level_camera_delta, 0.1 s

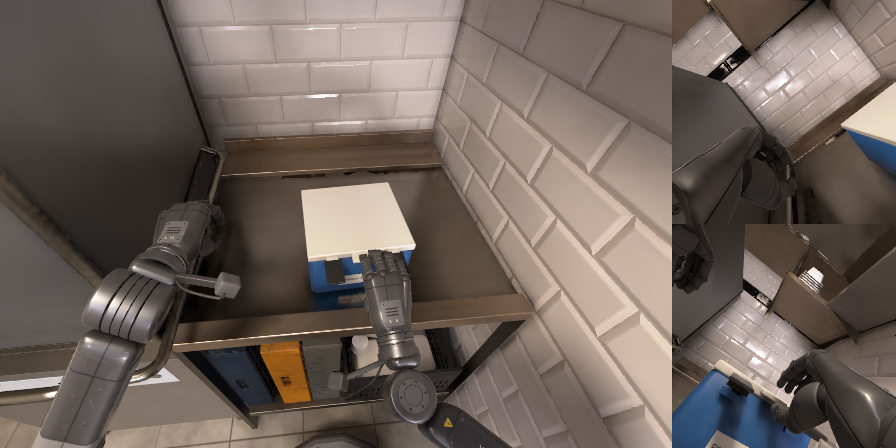R 59 468 336, -14 39 91, -6 -92 38, 23, tips 15 28 125, 21 65 126, 4 65 126, -13 66 121, -28 68 110. L -224 399 371, -1 79 62, 1 62 -79, 18, tips 15 -30 124, 21 -64 125, 4 -63 125, -13 -64 122, -27 -66 109. Base. Head -6 46. Camera 1477, 0 72 70, 100 0 0

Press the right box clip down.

R500500500500500500501t500499500i500501500m500500500r500500500l500500500 L500500500500500500501t500501500i500500501m500500500r500500500l500500500 B500500500 E500500
